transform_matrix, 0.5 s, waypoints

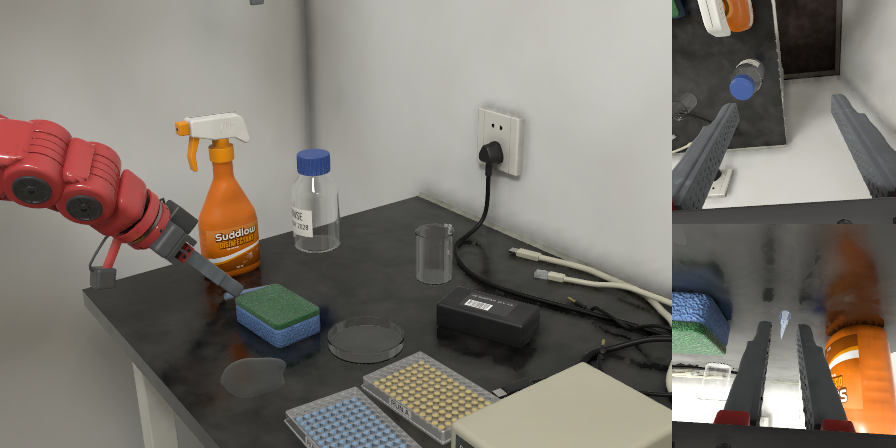R 564 -147 23, 67 1 -74, -1 100 0, 21. L 699 18 361, 0 0 -100, 0 100 0, 80. Camera 158 -1050 501, 50 78 -38, 83 -55 -4
right matrix: -0.741 -0.013 0.672 0.564 -0.011 1.000 0.008 -0.147 -0.672 -0.001 -0.741 0.023; gripper: 0.021
left matrix: -1.000 0.000 -0.003 0.699 0.000 1.000 0.001 0.018 0.003 0.001 -1.000 0.361; gripper: 0.080

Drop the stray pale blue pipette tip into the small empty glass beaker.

right matrix: -0.741 -0.013 0.671 0.564 -0.010 1.000 0.008 -0.147 -0.671 -0.001 -0.742 0.016; gripper: 0.018
left matrix: -1.000 0.000 -0.003 0.699 0.000 1.000 0.002 0.018 0.003 0.002 -1.000 0.362
